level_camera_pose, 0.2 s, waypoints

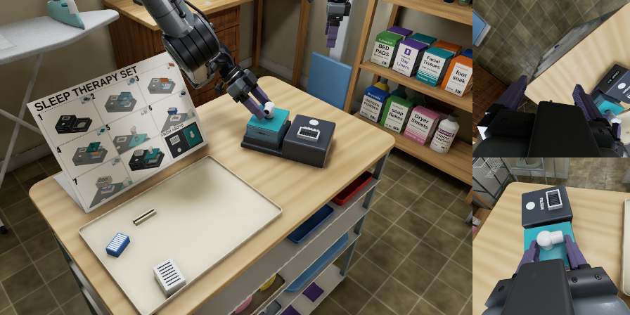R 91 625 954, 69 66 -28, -38 0 -92, 52. L 325 516 1234, 0 100 0, -15 0 -99, 94. Base. Camera 742, 1 65 76, 100 -1 0
R523656488569566472462500408052 L581629558500600500485500401094 B500500500

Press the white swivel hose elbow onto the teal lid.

R523656488569566471462500408057 B500501499
